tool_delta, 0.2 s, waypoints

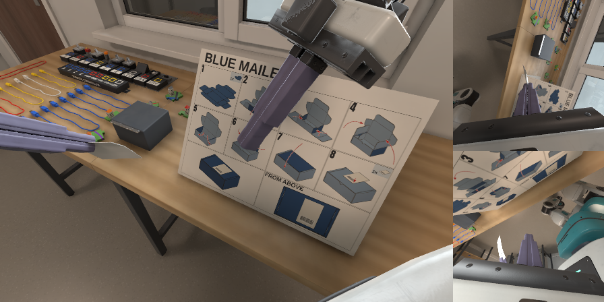R 32 191 210, -49 85 -19, 36 0 -93, 0. L -206 212 223, 26 76 60, -3 -61 79, 0. Base. Camera 441, 0 71 70, 100 0 0

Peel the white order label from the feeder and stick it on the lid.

R500500500 L477472483509507491499 B500500500
